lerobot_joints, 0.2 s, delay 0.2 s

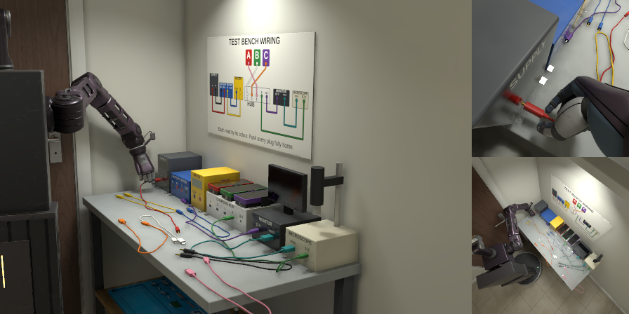R joints 105 8 145 74 19 38 -41, 494 -442 41, 46 -19 -87, -88 -25 -41, 8, tips 13 24 105, 13 54 105, 6 36 62, -8 34 54, -18 33 49. Torso joints 642. Base. Camera -1546 -235 523, 95 -25 -19, -26 -97 0
{"j1.pos": 104.8, "j2.pos": 7.9, "j3.pos": 145.4, "j4.pos": 74.5, "j5.pos": 19.2, "j6.pos": 37.9, "j7.pos": -40.7, "grip.pos": 10, "thumb_x.pos": 12.5, "thumb_y.pos": 24.5, "thumb_z.pos": 104.6, "index_x.pos": 13.1, "index_y.pos": 54.0, "index_z.pos": 105.5, "middle_x.pos": 5.5, "middle_y.pos": 36.3, "middle_z.pos": 61.9, "ring_x.pos": -8.2, "ring_y.pos": 34.4, "ring_z.pos": 54.4, "little_x.pos": -18.1, "little_y.pos": 32.9, "little_z.pos": 48.8, "t1.pos": 642.3, "forward.pos": 0.0, "left.pos": 0.0, "turn_left.pos": 0.0}

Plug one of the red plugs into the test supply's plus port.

{"j1.pos": 104.7, "j2.pos": 8.0, "j3.pos": 145.4, "j4.pos": 74.4, "j5.pos": 19.1, "j6.pos": 38.0, "j7.pos": -40.7, "grip.pos": 0, "thumb_x.pos": 12.5, "thumb_y.pos": 32.5, "thumb_z.pos": 104.7, "index_x.pos": 13.6, "index_y.pos": 45.8, "index_z.pos": 105.6, "middle_x.pos": 5.5, "middle_y.pos": 36.4, "middle_z.pos": 62.2, "ring_x.pos": -8.2, "ring_y.pos": 33.9, "ring_z.pos": 55.2, "little_x.pos": -18.1, "little_y.pos": 32.9, "little_z.pos": 49.5, "t1.pos": 642.3, "forward.pos": -0.1, "left.pos": 0.0, "turn_left.pos": 0.0}
